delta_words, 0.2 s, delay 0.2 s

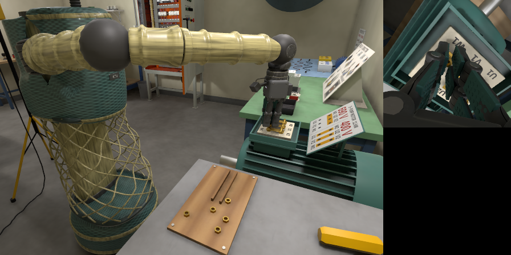R 261 320 683, 0 100 -1, 5 1 100, 8. Base. Camera 420, -1 44 90, 100 3 0

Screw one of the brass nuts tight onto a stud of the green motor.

R down 7 close 8
